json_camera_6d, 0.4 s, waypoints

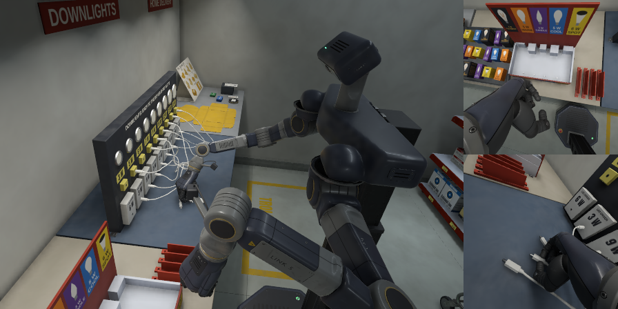R -194 208 1297, 1 90 43, -67 33 -67, 0, tips 18 36 106, 19 56 108, 6 44 70, -9 40 62, -21 40 56. L -50 258 640, 25 48 84, 77 -62 12, 11, tips 18 -29 106, 18 -66 107, 6 -44 74, -10 -40 66, -21 -39 60. Base. Camera 850, 8 -86 -50
{"right": {"position": [-0.194, 0.208, 1.297], "rotation": [0.745, 0.282, -0.605, -0.667, 0.331, -0.667], "gripper": 0.000, "thumb": [0.018, 0.036, 0.106], "index": [0.019, 0.056, 0.108], "middle": [0.006, 0.044, 0.070], "ring": [-0.009, 0.040, 0.062], "little": [-0.021, 0.040, 0.056]}, "left": {"position": [-0.050, 0.258, 0.640], "rotation": [-0.583, -0.618, 0.527, 0.772, -0.623, 0.125], "gripper": 0.011, "thumb": [0.018, -0.029, 0.106], "index": [0.018, -0.066, 0.107], "middle": [0.006, -0.044, 0.074], "ring": [-0.010, -0.040, 0.066], "little": [-0.021, -0.039, 0.060]}, "base": [0.000, 0.000, 0.000]}

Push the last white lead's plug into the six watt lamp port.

{"right": {"position": [-0.193, 0.177, 1.275], "rotation": [0.638, 0.318, -0.702, -0.770, 0.280, -0.573], "gripper": 0.000, "thumb": [0.022, 0.061, 0.088], "index": [0.025, 0.033, 0.088], "middle": [0.006, 0.044, 0.066], "ring": [-0.009, 0.040, 0.059], "little": [-0.021, 0.040, 0.053]}, "left": {"position": [-0.050, 0.259, 0.640], "rotation": [-0.583, -0.618, 0.527, 0.772, -0.623, 0.125], "gripper": 0.011, "thumb": [0.018, -0.029, 0.106], "index": [0.017, -0.066, 0.108], "middle": [0.007, -0.044, 0.074], "ring": [-0.010, -0.041, 0.066], "little": [-0.021, -0.039, 0.060]}, "base": [0.000, 0.000, 0.000]}
